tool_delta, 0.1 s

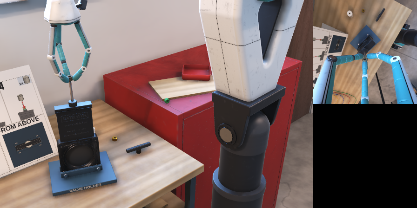R -227 376 876, -1 100 0, 55 0 -84, 12, tips 0 -12 199, 10 6 199, -10 6 199. Camera 691, 0 46 89, 100 1 0

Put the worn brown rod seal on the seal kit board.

R515494469500501502488t500510497i488493495m513492494
